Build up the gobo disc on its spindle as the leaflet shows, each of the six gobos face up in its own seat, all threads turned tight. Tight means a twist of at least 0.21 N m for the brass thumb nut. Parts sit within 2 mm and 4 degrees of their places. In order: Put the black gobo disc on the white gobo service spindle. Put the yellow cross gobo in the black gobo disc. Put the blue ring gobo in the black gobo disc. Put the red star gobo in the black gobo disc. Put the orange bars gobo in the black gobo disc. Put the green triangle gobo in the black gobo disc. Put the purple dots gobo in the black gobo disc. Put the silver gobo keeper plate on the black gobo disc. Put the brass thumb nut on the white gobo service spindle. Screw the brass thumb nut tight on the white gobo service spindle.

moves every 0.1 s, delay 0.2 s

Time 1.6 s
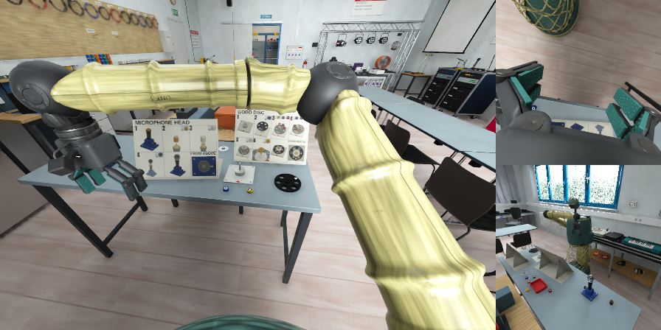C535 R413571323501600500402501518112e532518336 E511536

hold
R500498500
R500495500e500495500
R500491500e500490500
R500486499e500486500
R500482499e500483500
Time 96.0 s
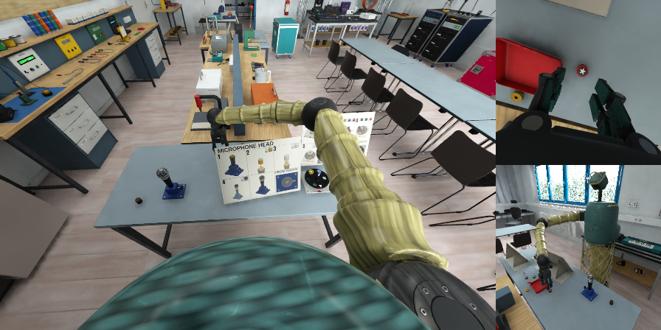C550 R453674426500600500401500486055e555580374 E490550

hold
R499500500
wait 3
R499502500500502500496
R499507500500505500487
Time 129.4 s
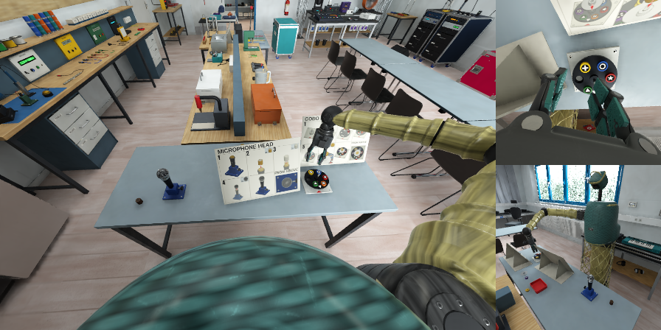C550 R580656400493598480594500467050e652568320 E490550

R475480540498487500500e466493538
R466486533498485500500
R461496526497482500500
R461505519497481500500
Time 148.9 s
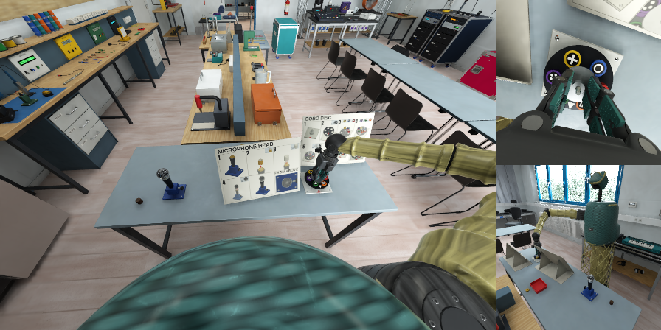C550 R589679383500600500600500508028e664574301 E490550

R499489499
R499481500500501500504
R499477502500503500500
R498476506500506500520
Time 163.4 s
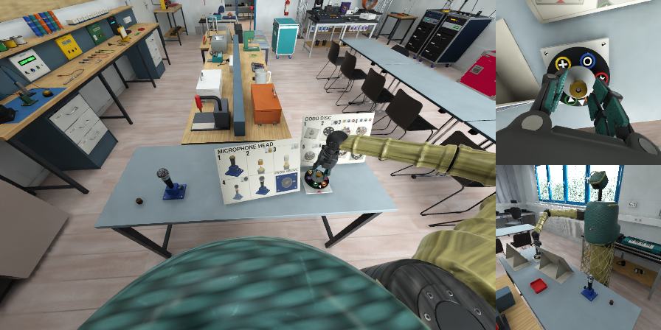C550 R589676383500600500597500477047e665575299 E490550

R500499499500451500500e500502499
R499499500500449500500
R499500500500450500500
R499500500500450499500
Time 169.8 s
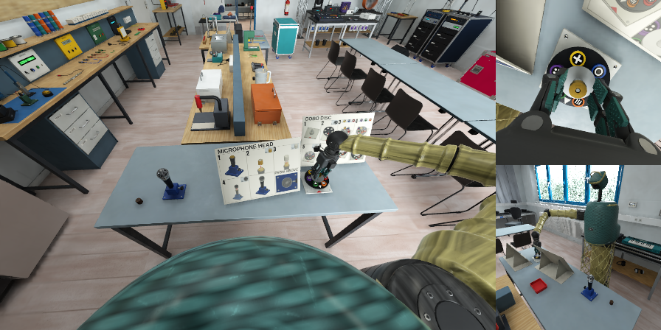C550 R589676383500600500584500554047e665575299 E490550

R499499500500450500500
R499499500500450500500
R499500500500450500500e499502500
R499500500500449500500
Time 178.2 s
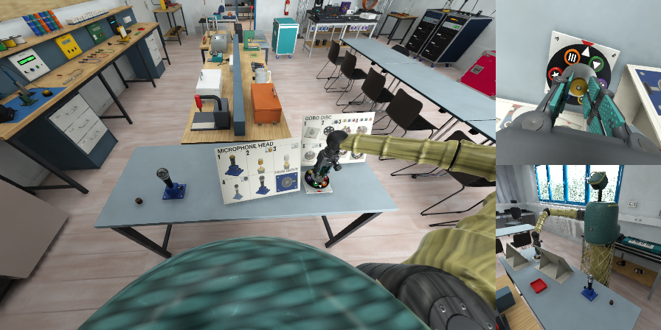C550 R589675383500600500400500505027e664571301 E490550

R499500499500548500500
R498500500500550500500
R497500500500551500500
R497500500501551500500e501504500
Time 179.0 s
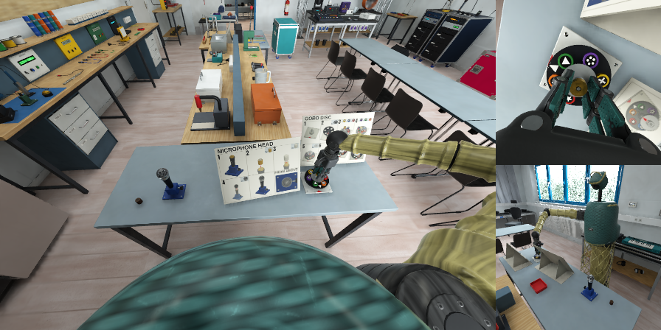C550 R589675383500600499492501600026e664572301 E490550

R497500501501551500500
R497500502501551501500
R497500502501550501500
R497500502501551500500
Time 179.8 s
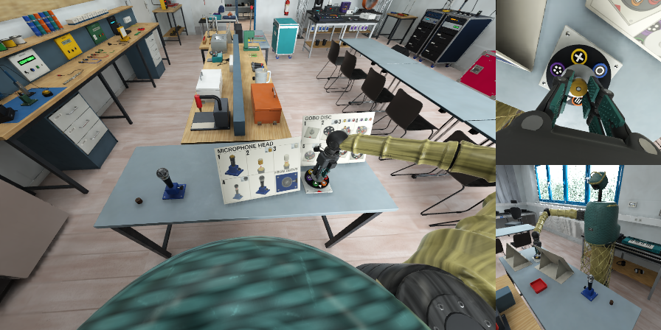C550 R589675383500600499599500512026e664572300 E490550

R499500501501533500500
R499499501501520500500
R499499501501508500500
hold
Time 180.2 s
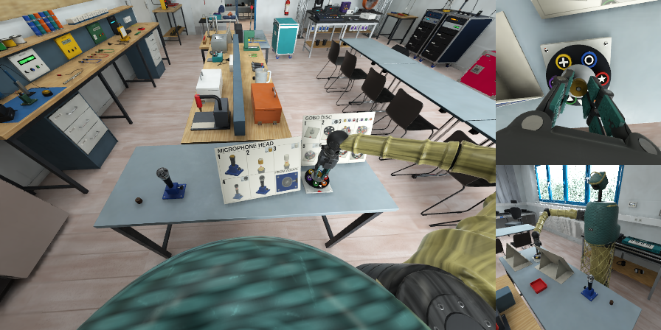C550 R589675383500600499593500462026e664572300 E490550

hold
R499499501501500500521
hold
hold
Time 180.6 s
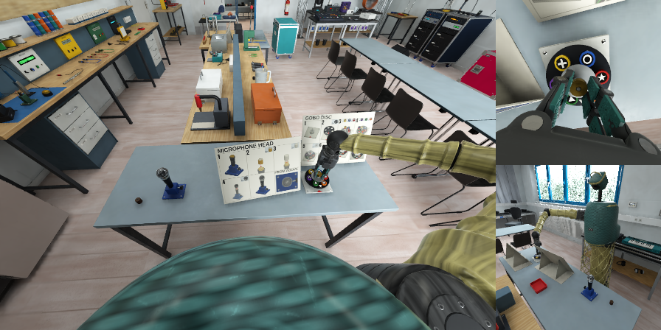C550 R589675383500600500592500460033e664572300 E490550

hold
R500500499500496500500
R500500500500486500500
R499500500500475499500
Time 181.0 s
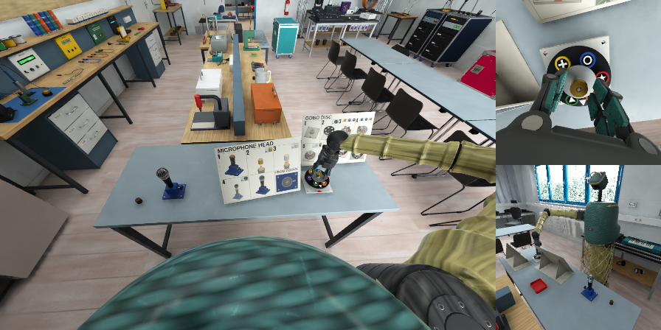C550 R589675383500600500593500462048e664572300 E490550

R499499500500462499500
R499499500500453500500
R499499500500450500500
R499500500500450500500
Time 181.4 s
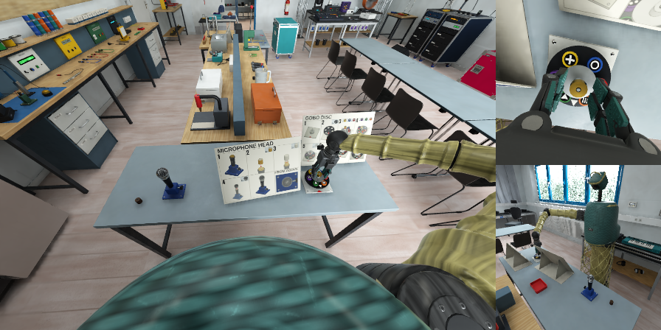C550 R589675383500600500599500515048e664571301 E490550

R500500500500449500500
R500499501500450500500
R499499500500449500500
R499500500500449500500
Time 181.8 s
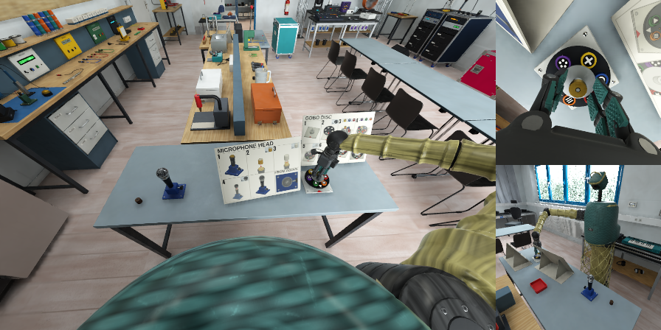C550 R589675383500600500562500579048e664570301 E490550

R499500500500449500500
R499499500500450500500e502506498
R499499500500450500500
R500500499500449500500
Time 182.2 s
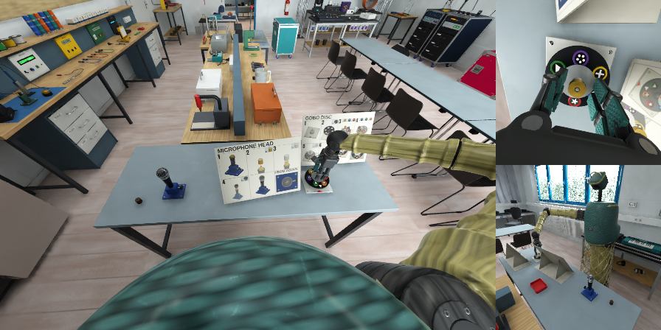C550 R589675383500600500481500598048e664570301 E490550

R500499500500449499500
R499499500500450499500
R499499501500450500500
R499500500500449500500e501502499
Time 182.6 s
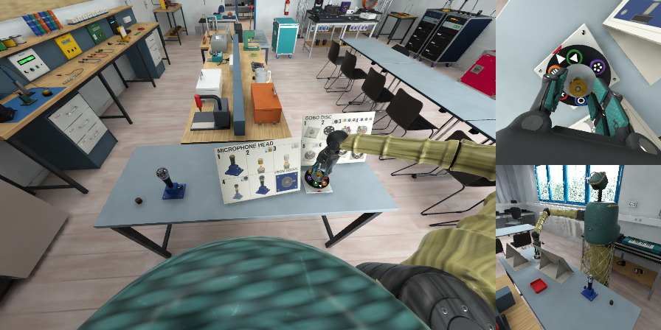C550 R589675383500600500418500557048e664570301 E490550

R500500500500454500500
R500500500500464500500
R499498500500476500500
R499499499500489500500
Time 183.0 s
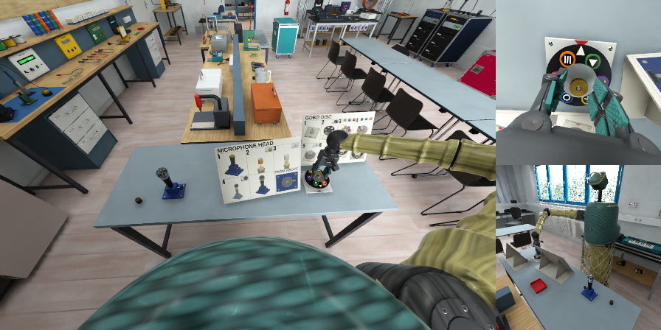C550 R589675384500600500400500503048e664570301 E490550

hold
hold
R499500500500501500460
R499500500500500500460
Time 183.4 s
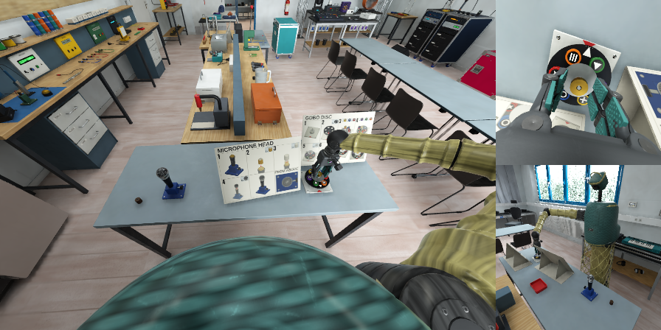C550 R589675383500600500400500493047e664570301 E490550

R499499500500500500460
R500499499500500499490
R500499499500505499490
R500499500500516500490
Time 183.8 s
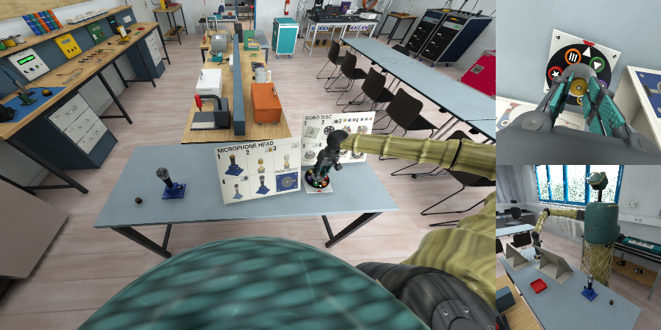C550 R589675383500600500400500494027e664570301 E490550

R499499500500529500500
R499499500500540500500
R499499499500547500500
R499499499500550500500
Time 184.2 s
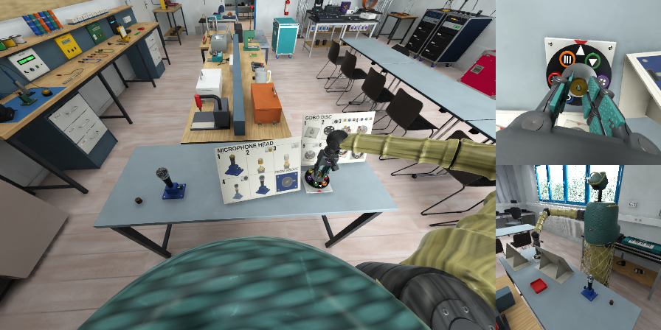C550 R589675383500600500409500541027e663570301 E490550

R498499500500550500500
R497499500501551501500e501504499
R497499500501551501500
R497499501501551501500
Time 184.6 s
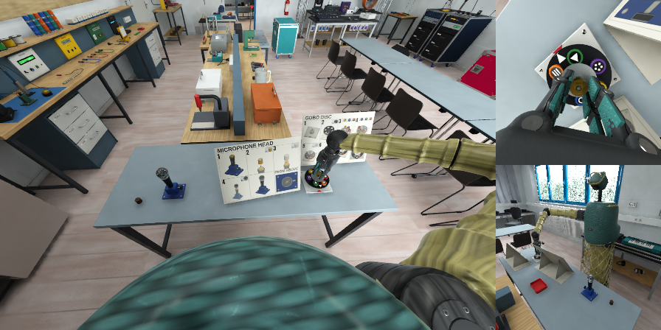C550 R590675383500600500454501589027e664570301 E490550

R497499501500550500500
R497499501500551500500
R497499501501551500500e501503499
R497499502501550501500
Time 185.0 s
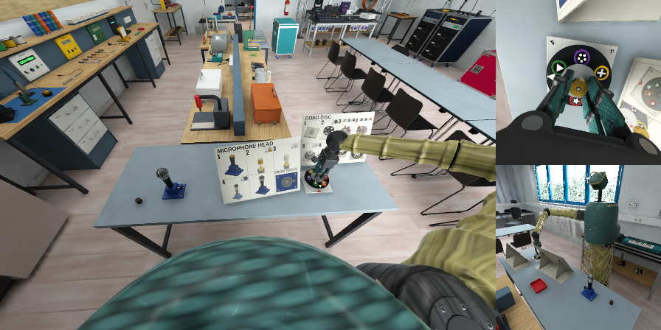C550 R590675383501600499529501596026e664571301 E490550

R497499502501550501500
R497499502501550500500
R498499502501551500500
R498499501501551500500
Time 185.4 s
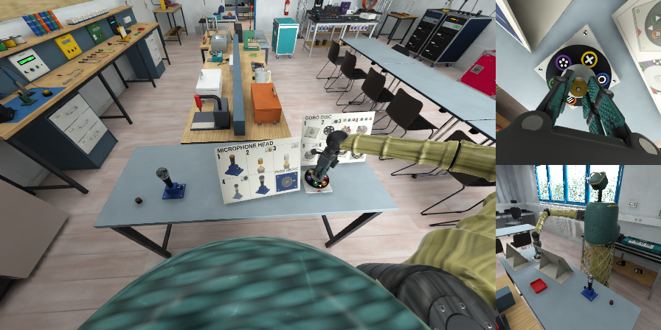C550 R589675383500600499591500541026e664571301 E490550

R499499501501550500500
R499499501501545500500
R499499501501535500500
R499499501501521500500
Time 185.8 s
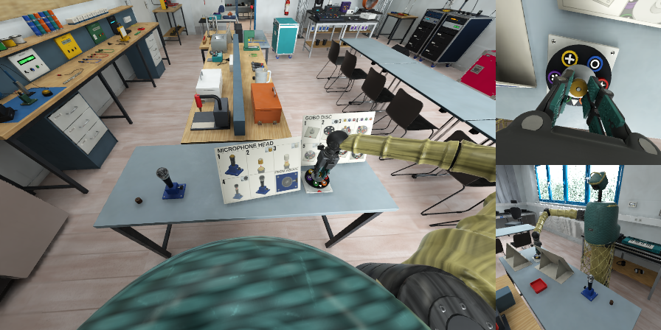C550 R589675383500600499598500479026e664571301 E490550

R499499501501508500500
Re502504499
hold
R499499501501500500500
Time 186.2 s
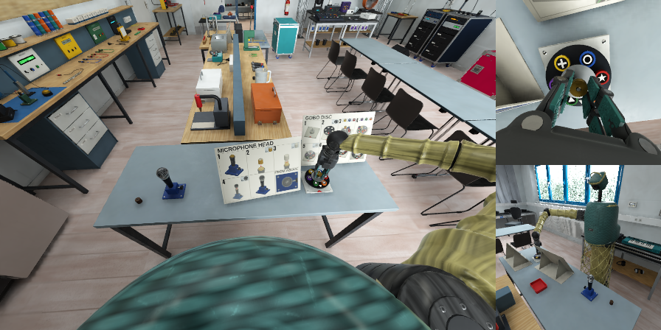C550 R589675383500600499592500461026e664572300 E490550

hold
R499499501501500500521
hold
hold
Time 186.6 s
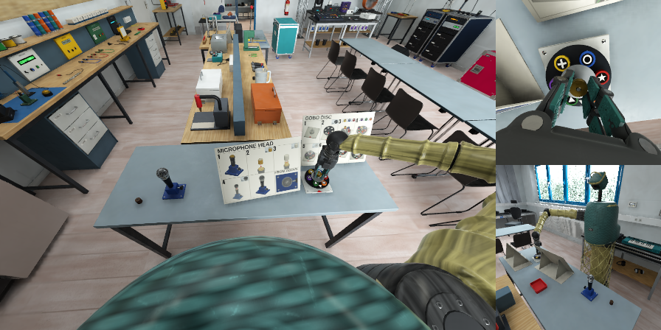C550 R589675383500600500592500460033e664572300 E490550

hold
hold
R500499500500492500500
R500499500500482500500
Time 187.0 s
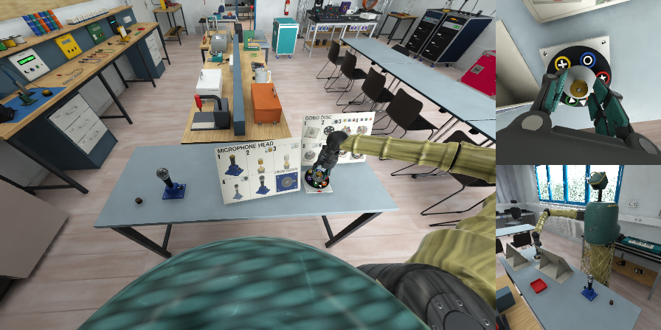C550 R589675383500600500592500462048e664572300 E490550

R500499500500469500500
R499499500500458499500
R499500500500452499500
R499500500500450500500
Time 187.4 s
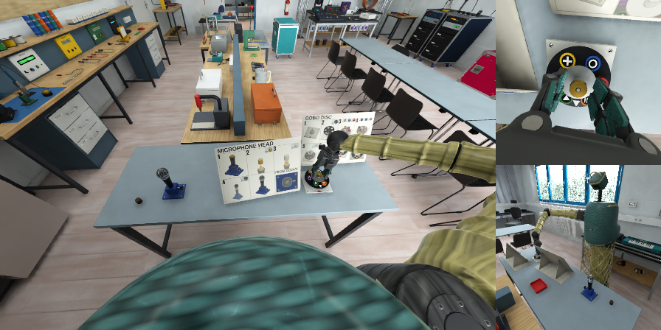C550 R589675383500600500600500503048e664572300 E490550

R499499500500450500500e501502499
R499499500500449500500
R500500499500449500500
R500499500500449500500
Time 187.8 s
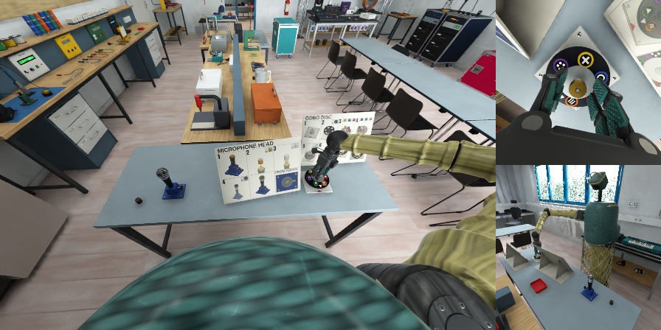C550 R589675383500600500563500578048e664571300 E490550

R499499500500450500500
R499500500500449499500
R499500500500449499500
R499499501500449500500e501501500
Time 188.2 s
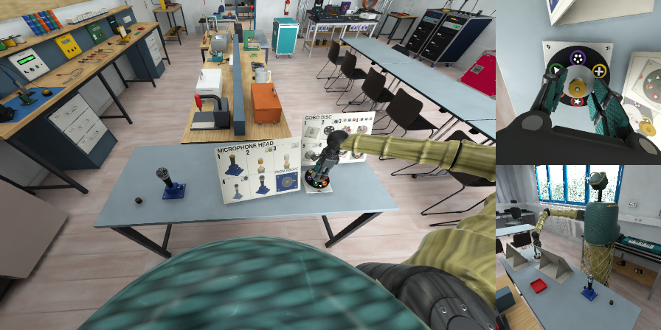C550 R589675383500600500492500600048e664570301 E490550

R499499500500449500500
R500500499500449500500
R500499501500450500500
R499499501500450500500
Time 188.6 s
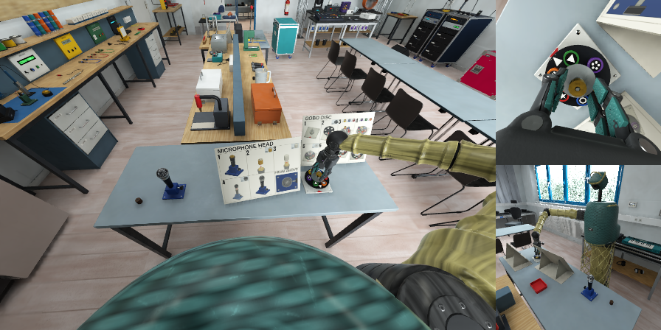C550 R589675383500600500431500572048e664571301 E490550

R499500500500450499500
R499499500500458499500
R499499499500469500500e501502499
R500500499500482500500
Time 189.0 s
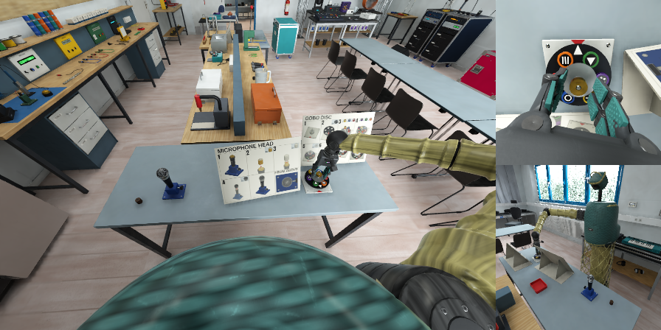C550 R589675384500600500400500504048e664570302 E490550

R500500499500493500500
hold
R499500500500500500460
R499499500500500500460
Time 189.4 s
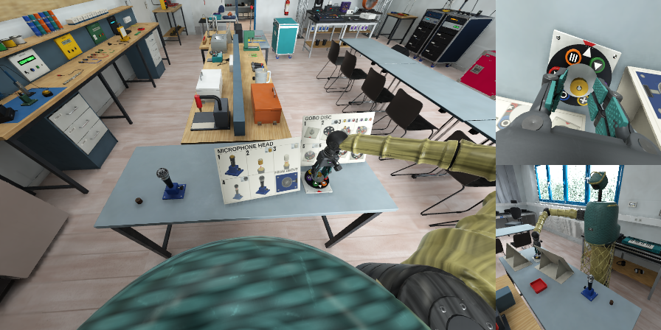C550 R589676383500600500400500493048e664571301 E490550

R499499500500500500460
R500500500500501500466
R500500500
R500500500500509500500
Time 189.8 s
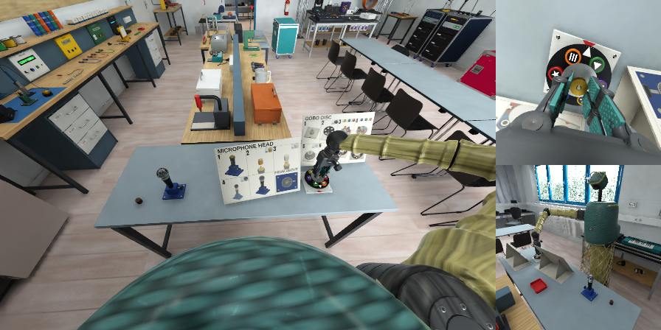C550 R589676384500600500400500493028e664571301 E490550

R500500500500520500500
R499500500500534500500
R499500499500544500500
R499500499500549500500
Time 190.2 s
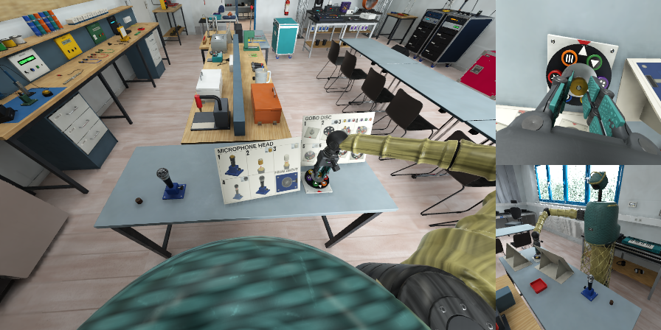C550 R589676384500600500403500523027e664571301 E490550

R499500499500550500500
R498500500501550501500e501504499
R497500500501550501500
R497500501501551501500
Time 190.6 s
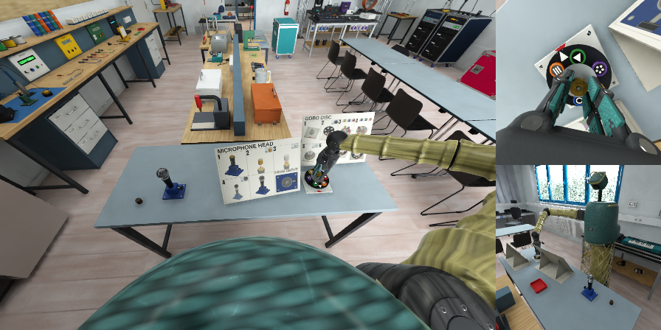C550 R590676383500600500452500588027e664571301 E490550

R497499501500551500500
R497499501500551500500
R497499501501550501500
R497499501501550501500e501503499
